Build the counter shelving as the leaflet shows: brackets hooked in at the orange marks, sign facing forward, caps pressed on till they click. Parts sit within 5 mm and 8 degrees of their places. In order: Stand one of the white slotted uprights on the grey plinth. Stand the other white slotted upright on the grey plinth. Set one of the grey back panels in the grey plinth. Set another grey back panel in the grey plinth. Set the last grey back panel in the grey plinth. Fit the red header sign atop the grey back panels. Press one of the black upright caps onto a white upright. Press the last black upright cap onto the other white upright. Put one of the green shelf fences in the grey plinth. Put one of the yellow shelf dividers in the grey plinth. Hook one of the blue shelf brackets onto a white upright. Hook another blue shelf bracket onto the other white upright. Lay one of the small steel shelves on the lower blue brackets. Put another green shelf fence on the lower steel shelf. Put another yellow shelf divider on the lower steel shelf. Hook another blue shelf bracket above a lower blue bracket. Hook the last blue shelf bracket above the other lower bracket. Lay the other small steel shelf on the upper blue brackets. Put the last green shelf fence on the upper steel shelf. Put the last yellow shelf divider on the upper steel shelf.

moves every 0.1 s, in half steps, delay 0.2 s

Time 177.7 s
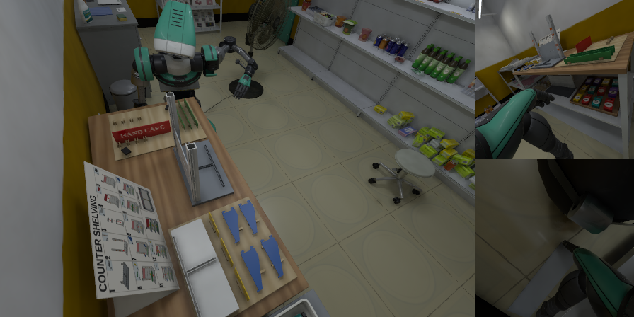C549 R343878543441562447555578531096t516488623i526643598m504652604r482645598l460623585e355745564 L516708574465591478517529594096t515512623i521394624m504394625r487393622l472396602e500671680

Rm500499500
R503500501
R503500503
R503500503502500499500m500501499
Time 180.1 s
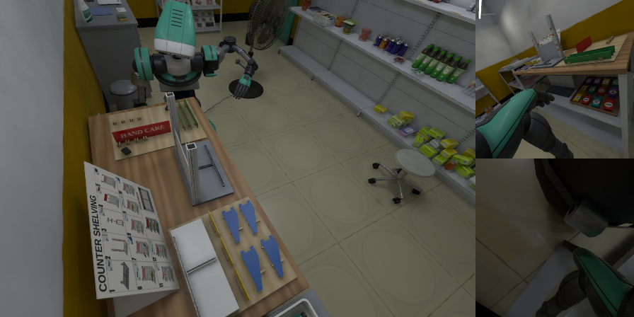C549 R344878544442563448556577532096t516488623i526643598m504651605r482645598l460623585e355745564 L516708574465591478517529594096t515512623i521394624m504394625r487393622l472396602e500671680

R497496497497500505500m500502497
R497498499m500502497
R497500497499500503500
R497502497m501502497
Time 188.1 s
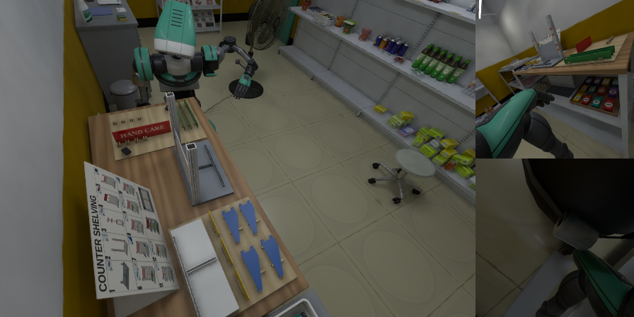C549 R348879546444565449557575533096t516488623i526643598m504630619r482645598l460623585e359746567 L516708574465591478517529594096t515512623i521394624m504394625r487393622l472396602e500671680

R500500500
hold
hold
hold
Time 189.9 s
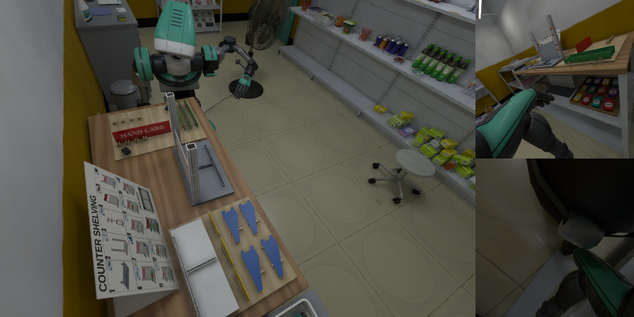C549 R347880546444565449557575533096t516488623i526643598m504630619r482645598l460623585e360746568 L516708574465591478517529594096t515512623i521394624m504394625r487393622l472396602e500671680

R495498497499500503500m499500499
R492498496m499499499
R492498496
Rm500498501
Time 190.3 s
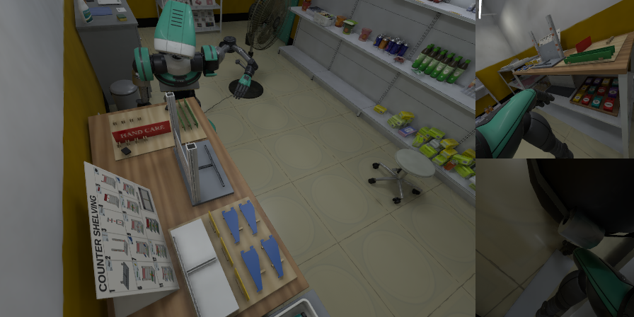C549 R347880546444564448557576532096t516488623i526643598m504631619r482645598l460623585e360746568 L516708574465591478517529594096t515512623i521394624m504394625r487393622l472396602e500671680

Rm501498502
Rm502497503
Rm502497504
R493498498m503497503
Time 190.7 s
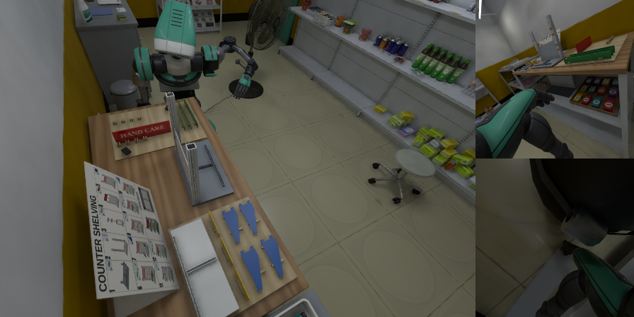C549 R346879546444564448557576533096t516488623i526643598m503630619r482645598l460623585e360746568 L516708574465591478517529594096t515512623i521394624m504394625r487393622l472396602e500671680

R488498496m503498502
R487498494497500505500m503500500
Rm503500499
Rm503500498
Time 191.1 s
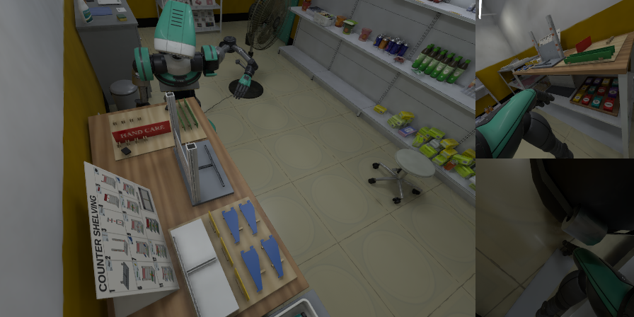C549 R346879546445566449558575533096t516488623i526643598m504630620r482645598l460623585e358746567 L516708574465591478517529594096t515512623i521394624m504394625r487393622l472396602e500671680

Rm503501498
Rm503499499
R491496497m503497502
R488496496m503495504
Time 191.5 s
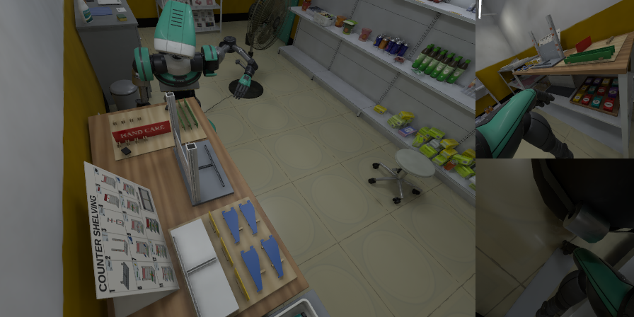C549 R345880545444565449557575533096t516488623i526643598m504632617r482645598l460623585e359746568 L516708574465591478517529594096t515512623i521394624m504394625r487393622l472396602e500671680

R489496493497500505500m502495505
R490498495m501495505
Rm500494505
Rm499492506
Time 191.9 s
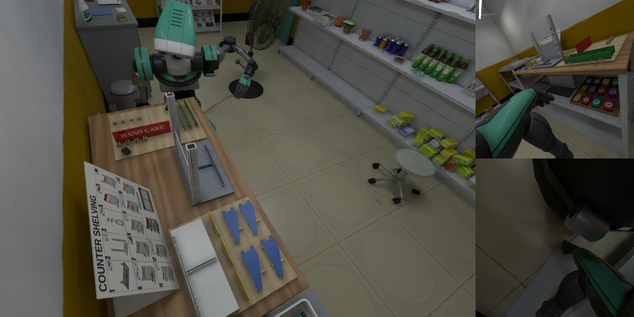C549 R345879545445566449558575533096t516488623i526643598m505633618r482645598l460623585e358746567 L516708574465591478517529594096t515512623i521394624m504394625r487393622l472396602e500671680

Rm499492505
R489494491m499492504
R488490489m500495501
R489490491m501498500
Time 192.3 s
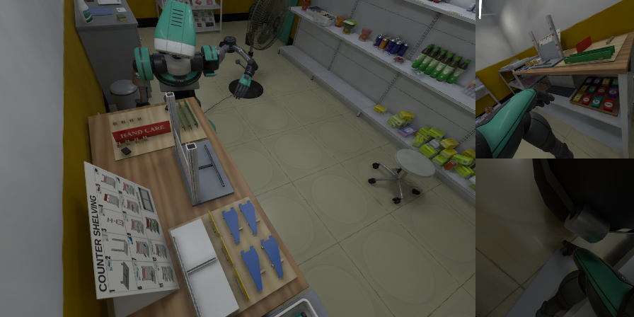C549 R345880546446567449559573534096t516488623i526643598m504629621r482645598l460623585e358746567 L516708574465591478517529594096t515512623i521394624m504394625r487393622l472396602e500671680

R490490495m501498500
R492490496m500494502
R494490496m498491504
R496490495m497486507
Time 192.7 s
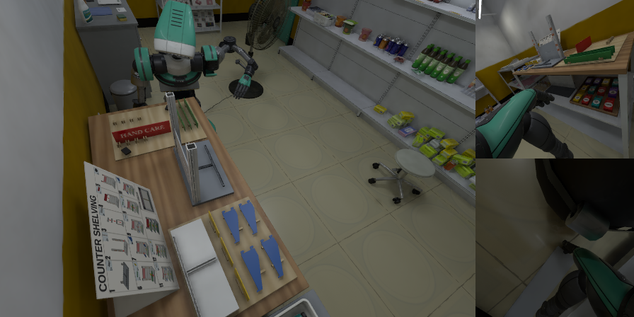C549 R344878545444565448556576533096t516488623i526643598m505635616r482645598l460623585e354745564 L516708574465591478517529594096t515512623i521394624m504394625r487393622l472396602e500671680

R494490496m496486507
R492490494m496487507
R490490495m497487507
R491488492
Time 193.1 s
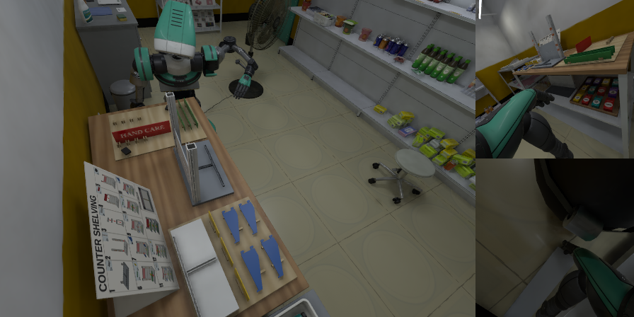C549 R345877545444565448556576533096t516488623i526643598m503633617r482645598l460623585e351743562 L516708574465591478517529594096t515512623i521394624m504394625r487393622l472396602e500671680

R491488492m500487507
Rm502486507
Rm503485507
Rm502485507
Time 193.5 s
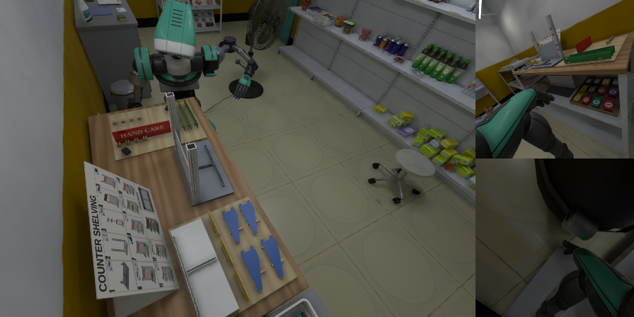C549 R345875545444565448557575533096t516488623i526643598m503633618r482645598l460623585e347742559 L516708574465591478517529594096t515512623i521394624m504394625r487393622l472396602e500671680

Rm500485507
Rm497485507
R493496492m495485507
R493492492m493485507
R491488492m492484507
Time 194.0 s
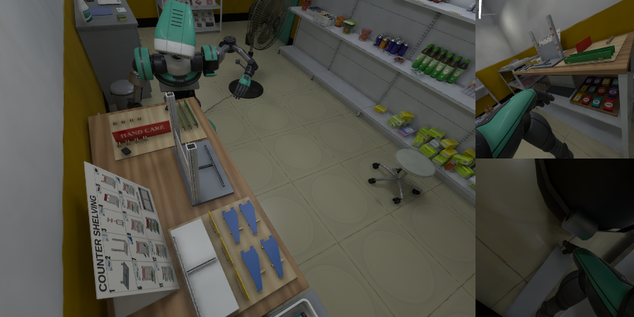C549 R345875545444565448557575533096t516488623i526643598m507632618r482645598l460623585e347742559 L516708574465591478517529594096t515512623i521394624m504394625r487393622l472396602e500671680

R491486492496502506500
R489482491m498485507
R488480489m503485507
R485476488m507485507
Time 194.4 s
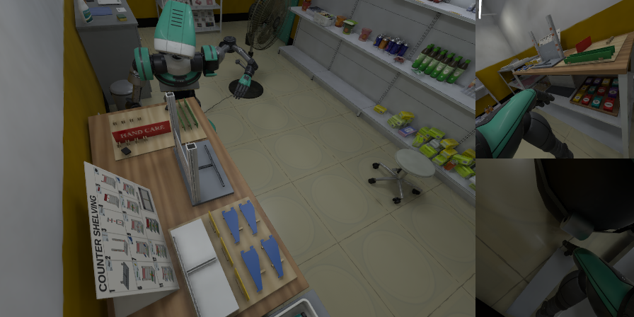C549 R345873545444565448556575534096t516488623i526643598m499631618r482645598l460623585e344740557 L516708574465591478517529594096t515512623i521394624m504394625r487393622l472396602e500671680

R487474487m509485507
R486472490m507485506e478482478
R494474496m501501499
R495472497m496510496
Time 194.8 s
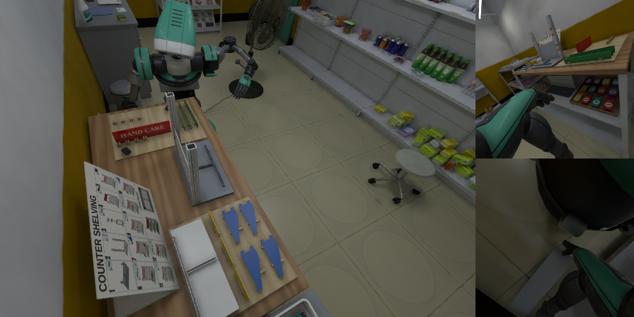C549 R343868544443564448556576533096t516488623i526643598m507622623r482645598l460623585e339737554 L516708574465591478517529594096t515512623i521394624m504394625r487393622l472396602e500671680

R495472497m495511495
R493472498m497507497
R494472496m498504498
R494472496m499502499
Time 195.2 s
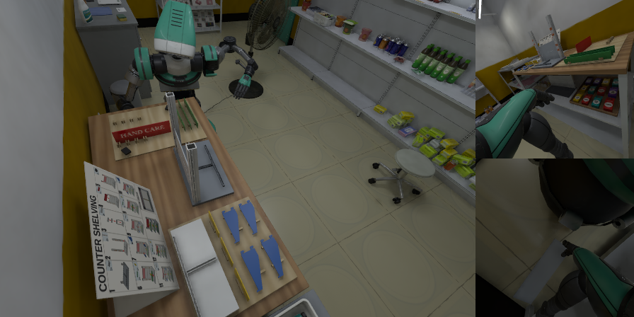C549 R342863543443563448555577532096t516488623i526643598m506626621r482645598l460623585e334733550 L516708574465591478517529594096t515512623i521394624m504394625r487393622l472396602e500671680

R494472496
R492474494
R491474492
R492474494
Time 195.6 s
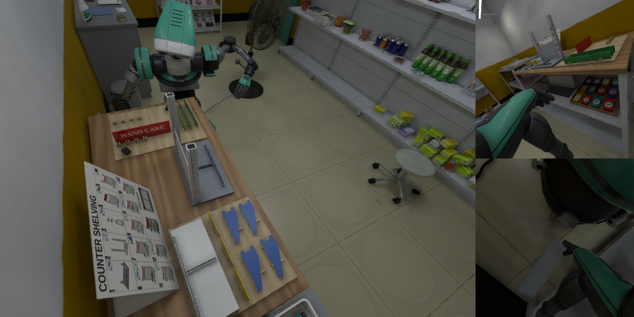C549 R341857542443563447555577532096t516488623i526643598m504630619r482645598l460623585e329729548 L516708574465591478517529594096t515512623i521394624m504394625r487393622l472396602e500671680

R492474494
R492474494
R491474492
R489474493
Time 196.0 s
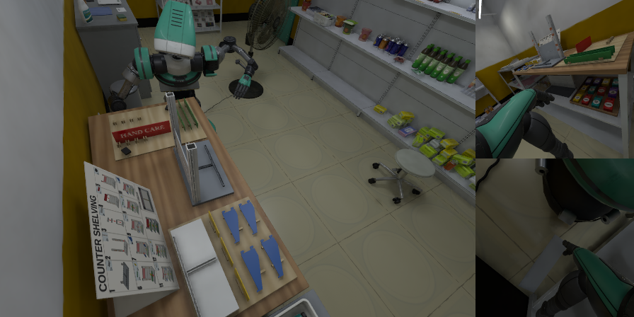C549 R340852541443563447555577532096t516488623i526643598m504630619r482645598l460623585e325725547 L516708574465591478517529594096t515512623i521394624m504394625r487393622l472396602e500671680

R491478492
R491480492
R494484494
R494486496
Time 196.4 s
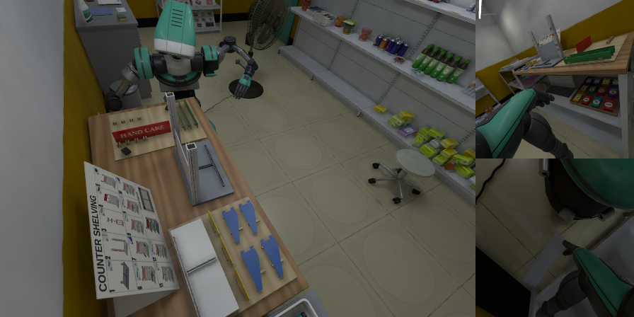C549 R338847539443563447555577532096t516488623i526643598m504630619r482645598l460623585e321720546 L516708574465591478517529594096t515512623i521394624m504394625r487393622l472396602e500671680

R495490497
R497494497
hold
hold
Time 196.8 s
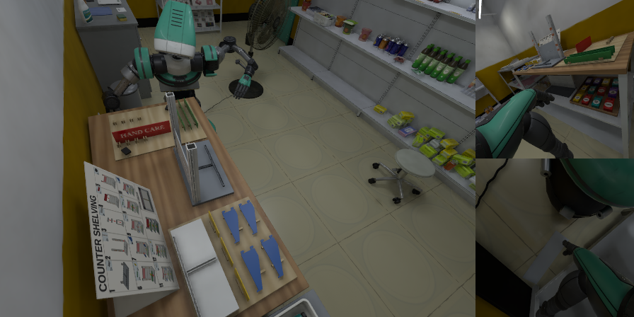C549 R336844538443562447555577531096t516488623i526643598m504630619r482645598l460623585e318718545 L516708574465591478517529594096t515512623i521394624m504394625r487393622l472396602e500671680

hold
R509516508
R518536515
R528552520e546546506
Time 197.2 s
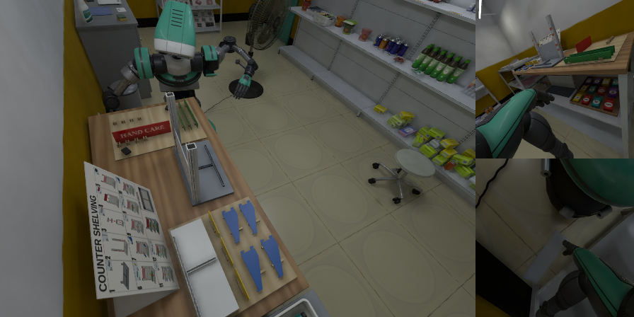C549 R336844538443562447555577531096t516488623i526643598m504630619r482645598l460623585e318718545 L516708574465591478517529594096t515512623i521394624m504394625r487393622l472396602e500671680

R530558521
R533560523
R531560523
R530560520
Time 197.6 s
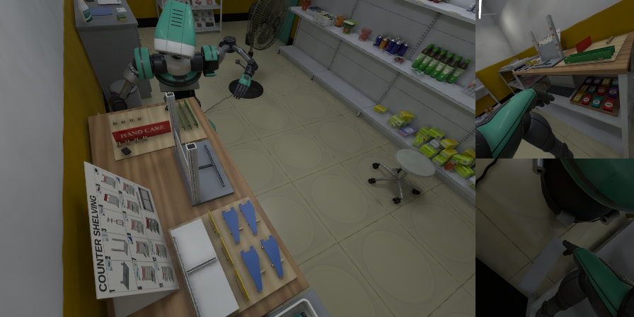C549 R342855542442562447555577531096t516488623i526643598m504630619r482645598l460623585e326726547 L516708574465591478517529594096t515512623i521394624m504394625r487393622l472396602e500671680

R527562518
R519558513
R513552506
R507542502
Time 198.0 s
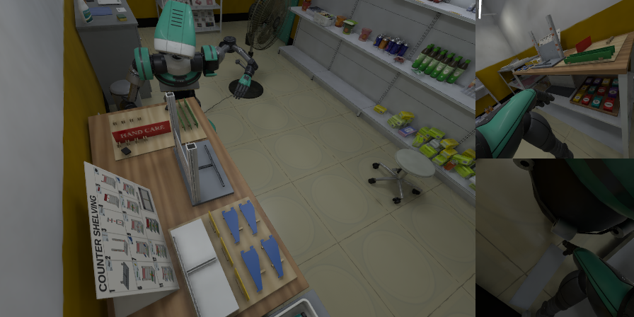C549 R347867546442562447555578531096t516488623i526643598m504630619r482645598l460623585e339736553 L516708574465591478517529594096t515512623i521394624m504394625r487393622l472396602e500671680

R505534503
R503520501
hold
hold
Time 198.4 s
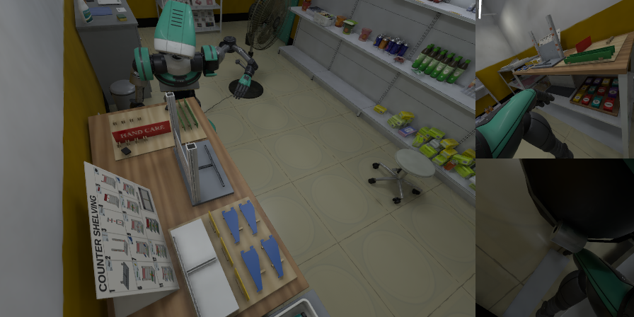C549 R348876547442562448555577532096t516488623i526643598m504630619r482645598l460623585e350743561 L516708574465591478517529594096t515512623i521394624m504394625r487393622l472396602e500671680

hold
R496506499
R494512500
R494514500
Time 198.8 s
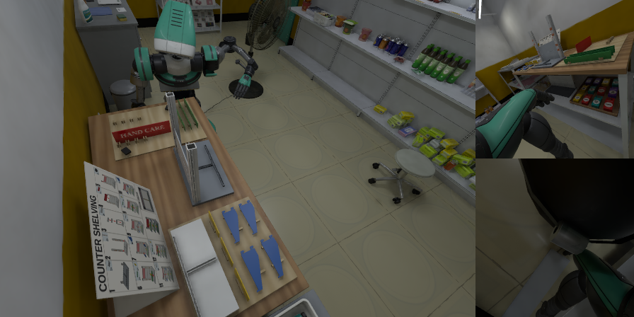C549 R349876547442563448555577532096t516488623i526643598m504630619r482645598l460623585e352744562 L516708574465591478517529594096t515512623i521394624m504394625r487393622l472396602e500671680

R496510499499500498500
R496506499
R495502497
R494500496
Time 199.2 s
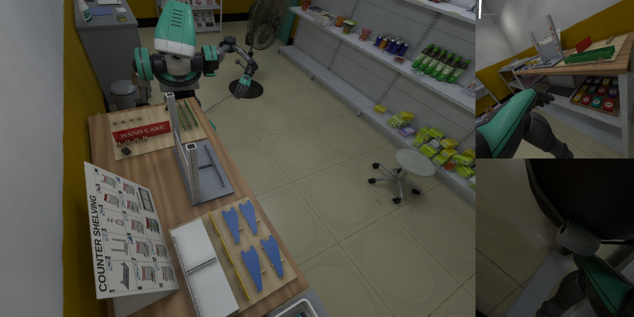C549 R347879548442563448555577532096t516488623i526643598m504630619r482645598l460623585e358746567 L516708574465591478517529594096t515512623i521394624m504394625r487393622l472396602e500671680

R492500496
R492500494
R491500492
R491498491
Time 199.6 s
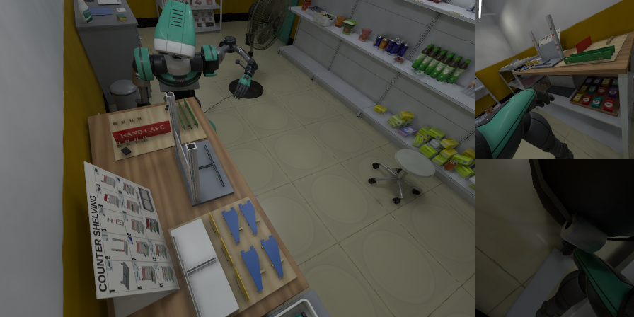C549 R346879547443563448556577532096t516488623i526643598m504630619r482645598l460623585e359746568 L516708574465591478517529594096t515512623i521394624m504394625r487393622l472396602e500671680

R489498491m500498501
R486496490m500497502
R486496490m500494504
R488496489m501492505
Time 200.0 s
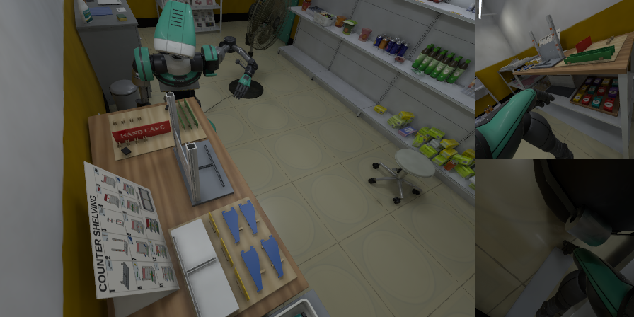C549 R345879546443564448556576532096t516488623i526643598m504632618r482645598l460623585e359746568 L516708574465591478517529594096t515512623i521394624m504394625r487393622l472396602e500671680

Rm501489506
Rm501487507
Rm501485507
Rm501485507
R489494491
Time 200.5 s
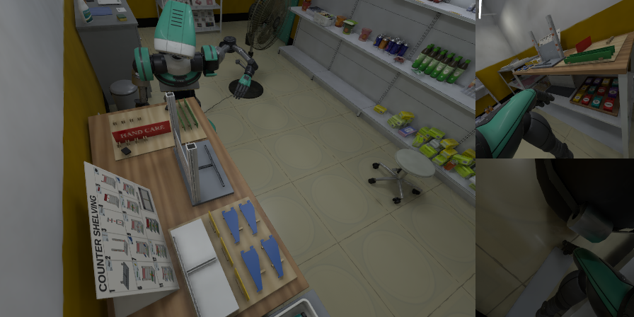C549 R345879545444565449557575533096t516488623i526643598m504632618r482645598l460623585e357746567 L516708574465591478517529594096t515512623i521394624m504394625r487393622l472396602e500671680

R487488492m500485507
R487484492
R488484489m496485507
R488486489m494485507
R488486489m493485506
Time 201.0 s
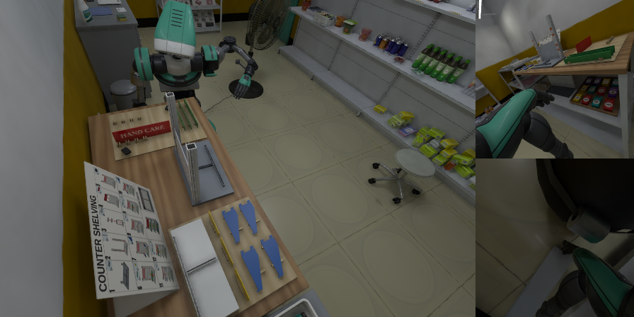C549 R344878546444565448557575533096t516488623i526643598m506632619r482645598l460623585e353744564 L516708574465591478517529594096t515512623i521394624m504394625r487393622l472396602e500671680

R488490489496502506500m493485506
Rm496485507
R490496489m499485507
Rm504485507
